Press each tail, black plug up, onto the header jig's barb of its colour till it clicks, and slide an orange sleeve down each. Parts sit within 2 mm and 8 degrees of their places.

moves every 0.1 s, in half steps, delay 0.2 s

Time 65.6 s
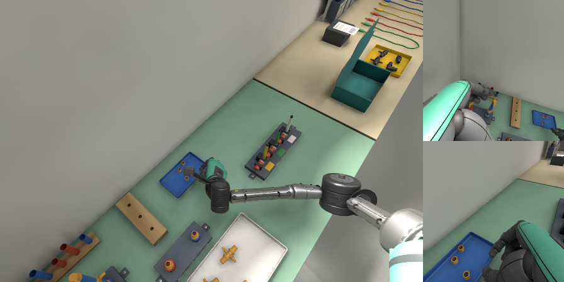C555 R476690344447581523540500592008t515530624i515563625m506544574r490540567l478539559e576662314 L444584231532568566595477478096t515512623i521394624m504394625r487393622l472396602e484619164

hold
hold
R500500500
R500500500
R496502502
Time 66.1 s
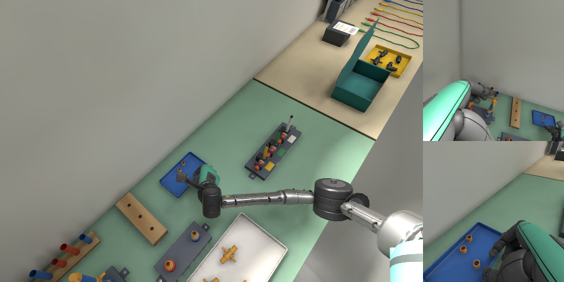C555 R474695344446581523540500592008t515530624i515563625m506544574r490540567l478539559e574662313 L444584231532568566595478478096t515512623i521394624m504394625r487393622l472396602e484619164

R488508508
R481514510502498501500
R480514512
R481516510
R481520508
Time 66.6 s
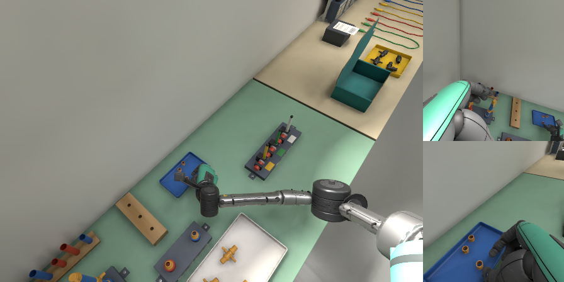C555 R471697345446581523539500592008t515530624i515563625m506544574r490540567l478539559e572662312 L444584231532568566595477478096t515512623i521394624m504394625r487393622l472396602e484619164

R485524506
R489522504
R495518503t500505500i500495500
R500512500
R501506498t500505500i500495500
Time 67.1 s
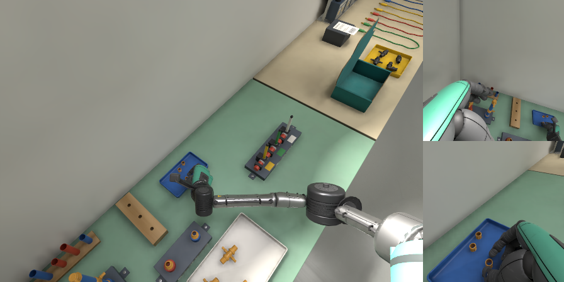C555 R467702347446581523539500592007t515531624i515563625m506544574r490540567l478539559e569662309 L444584231532568566595477478096t515512623i521394624m504394625r487393622l472396602e484619164

Rt500502499i500498499
R500502500t500506498i501494498m500500498r500500498l501500499
Rm500500497r500500497l501500497
Rt500504499i501496499m500500497r500500497
Rm500500497r500500497l500500498
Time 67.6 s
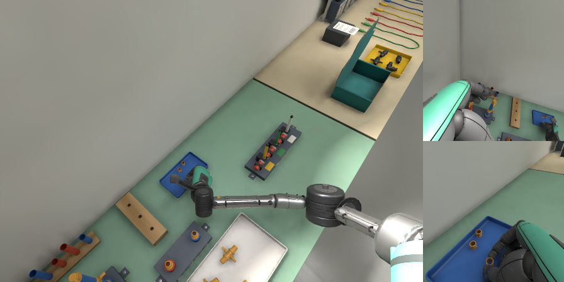C555 R467703347446581523539500592002t515534624i516559625m506544573r490540565l479539558e569663309 L444584231532568566595477478096t515512623i521394624m504394625r487393622l472396602e484619164

Rm500500497r500500497l500501498
R500498500r500501498
R500484500
R502464501
R511442506500502500500
